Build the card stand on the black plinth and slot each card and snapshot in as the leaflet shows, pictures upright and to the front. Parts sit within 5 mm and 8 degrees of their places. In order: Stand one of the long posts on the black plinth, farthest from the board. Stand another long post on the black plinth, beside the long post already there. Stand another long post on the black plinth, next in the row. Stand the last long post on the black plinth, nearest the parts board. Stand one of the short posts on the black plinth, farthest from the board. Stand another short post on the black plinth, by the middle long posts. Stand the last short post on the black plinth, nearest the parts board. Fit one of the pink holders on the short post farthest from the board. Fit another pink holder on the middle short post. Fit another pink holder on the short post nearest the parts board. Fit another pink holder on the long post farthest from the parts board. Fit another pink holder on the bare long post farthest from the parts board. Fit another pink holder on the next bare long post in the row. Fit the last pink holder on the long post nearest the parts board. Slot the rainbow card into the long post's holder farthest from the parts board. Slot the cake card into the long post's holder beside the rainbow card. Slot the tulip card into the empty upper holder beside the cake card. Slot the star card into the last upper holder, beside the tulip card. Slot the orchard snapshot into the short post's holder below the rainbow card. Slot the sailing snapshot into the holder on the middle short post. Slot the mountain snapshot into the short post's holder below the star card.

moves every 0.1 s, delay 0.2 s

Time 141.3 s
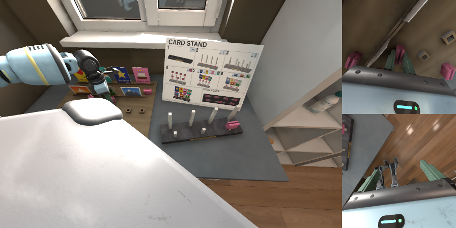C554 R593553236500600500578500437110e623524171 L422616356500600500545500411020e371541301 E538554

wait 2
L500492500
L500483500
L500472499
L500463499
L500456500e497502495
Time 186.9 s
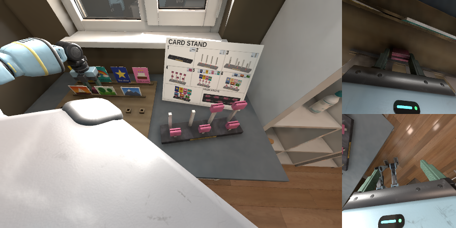C554 R593553236500600500578500437110e623523170 L395616378500600501600500503044e374544305 E538554

L500500500500500500490
L500500500500500500490
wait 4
L500493500
L501485500
L507481502
L515480505500499500500
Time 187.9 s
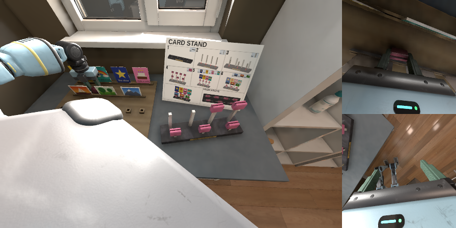C554 R593553236500600500578500437110e623523170 L395613378500600501600500503044e373543304 E538554

L529480506
L541480505
L547481501
L549483497499499500500
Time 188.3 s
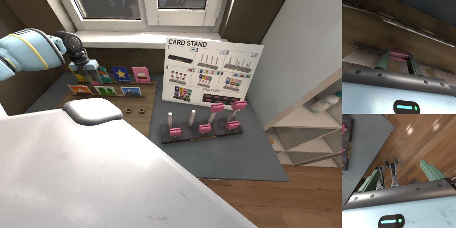C554 R593553236500600500578500437110e623523170 L402606380500600501600500504044e375543307 E538554

L550484494
L550485491500499500500
L549486489500499500500
L549486487500499500500
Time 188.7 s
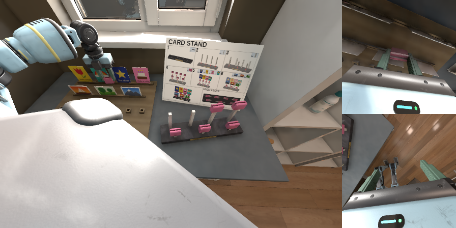C554 R593553236500600500578500437110e623523170 L423598378499600501600501505044e380541314 E538554

L548487485
Re499500500 L548487483499499500500e518492516
L547487481
L547486481500499499500
